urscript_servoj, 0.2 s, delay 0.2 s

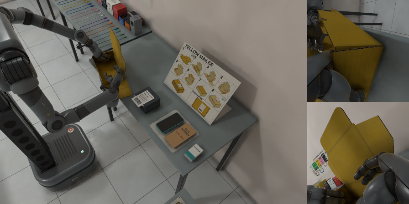R joints -1 20 -10 89 119 -47 -31, 516 -68 87, 1 99 -17, 95 5 32, 53, tips 20 14 123, 27 83 125, 6 84 124, -16 85 120. L joints 31 55 -62 83 -69 19 55, 580 134 29, 73 -4 -69, 18 98 13, 6, tips 16 -40 122, 25 -63 124, 6 -62 123, -14 -60 120. Torso joints 717. Base. Camera 138 -1083 1125, 35 50 -79, 83 -56 1
servoj([-0.0163, 0.3447, -0.1712, 1.5612, 2.0696, -0.8155, -0.5350]) # right
rq_move(115) # right
set_thumb([0.020, 0.014, 0.123]) # right
set_index([0.027, 0.083, 0.125]) # right
set_middle([0.006, 0.084, 0.124]) # right
set_ring([-0.016, 0.085, 0.120]) # right
servoj([0.5428, 0.9643, -1.0766, 1.4567, -1.2057, 0.3248, 0.9583]) # left
rq_move(240) # left
set_thumb([0.016, -0.040, 0.122]) # left
set_index([0.025, -0.063, 0.124]) # left
set_middle([0.006, -0.062, 0.123]) # left
set_ring([-0.014, -0.060, 0.120]) # left
set_torso([0.717])
set_base([0.000, 0.000, 0.0000])

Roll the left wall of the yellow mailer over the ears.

servoj([-0.0114, 0.3420, -0.1737, 1.5401, 2.0682, -0.8179, -0.5314]) # right
rq_move(106) # right
set_thumb([0.017, 0.011, 0.123]) # right
set_ring([-0.016, 0.084, 0.121]) # right
servoj([0.3979, 0.8850, -0.9040, 1.4163, -1.0369, 0.4082, 0.7197]) # left
rq_move(224) # left
set_thumb([0.016, -0.038, 0.121]) # left
set_index([0.025, -0.068, 0.124]) # left
set_middle([0.006, -0.065, 0.123]) # left
set_ring([-0.014, -0.063, 0.120]) # left
set_base([0.000, 0.000, -0.0005])
